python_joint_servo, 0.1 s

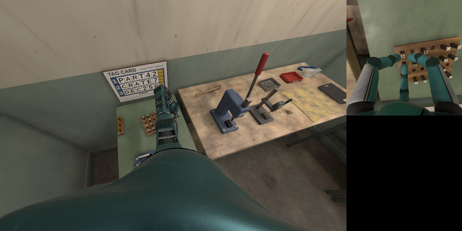R joints -16 42 50 -36 -110 -80, 540 82 91, -14 3 -99, 7 100 2, 20, tips 0 -18 152, 16 9 153, -16 9 153. Torso joints 792. Base. Camera 100 9 823, 53 7 -84, 12 -99 0
arm.servo_j([-0.283, 0.737, 0.867, -0.625, -1.923, -1.396])
arm.gripper.move(0.020)
arm.move_thumb(0.000, -0.018, 0.152)
arm.move_index(0.016, 0.009, 0.153)
arm.move_middle(-0.016, 0.009, 0.153)
torso.move(0.792)
base.move(0.000, 0.000, 0.000)

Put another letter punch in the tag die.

arm.servo_j([-0.252, 0.810, 0.713, -0.536, -1.964, -1.181])
